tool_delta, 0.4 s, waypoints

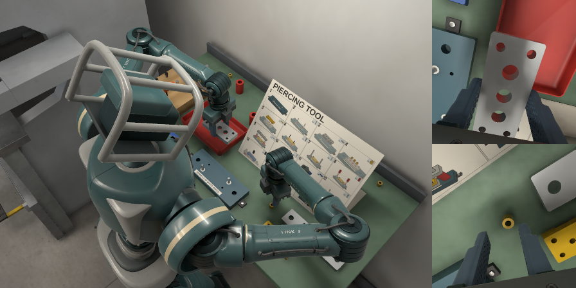R 155 1103 612, 0 100 0, 38 0 -92, 35. L -11 1037 847, 0 100 1, 71 -1 70, 52. Base. Camera 1160, -2 80 60, 100 2 0

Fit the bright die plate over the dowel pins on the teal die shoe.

R500500500 L420404528500499504490
